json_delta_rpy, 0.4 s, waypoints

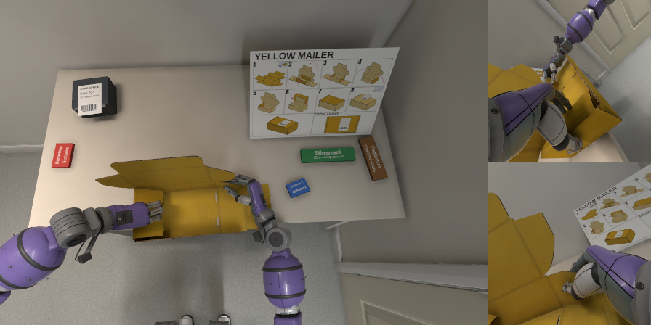R 589 -151 849, 36 87 -34, 92 -26 30, 0, tips 17 41 123, 20 53 126, 4 51 124, -12 50 120. L 496 92 865, 30 1 -95, -13 99 -3, 59, tips 15 -10 124, 21 -84 125, 4 -84 125, -12 -84 122. Base. Camera 369 -189 1721, 32 -1 -95, 0 -100 1

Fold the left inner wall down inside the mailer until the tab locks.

{"right": {"position": {"x": 0.8, "y": 1.6, "z": -1.4}, "rotation": {"roll": -0.1, "pitch": 0.3, "yaw": -0.2}, "thumb": {"thumb_x": -2.0, "thumb_y": 27.0, "thumb_z": -14.0}, "index": {"index_x": -2.0, "index_y": -23.0, "index_z": -12.0}, "middle": {"middle_x": 0.9, "middle_y": -6.9, "middle_z": -3.5}, "ring": {"ring_x": 0.1, "ring_y": -0.1, "ring_z": 0.5}}, "left": {"position": {"x": 14.0, "y": 7.9, "z": -18.0}, "rotation": {"roll": 3.4, "pitch": -9.4, "yaw": -0.1}, "grip": 0.44, "thumb": {"thumb_x": 0.6, "thumb_y": -12.1, "thumb_z": 0.0}, "index": {"index_x": -0.6, "index_y": 7.8, "index_z": 0.0}, "middle": {"middle_x": 0.0, "middle_y": 4.8, "middle_z": 0.0}, "ring": {"ring_x": 0.0, "ring_y": 8.1, "ring_z": 0.0}}, "base": {"forward": 0.2, "left": 0.1, "turn_left": 0.0}}
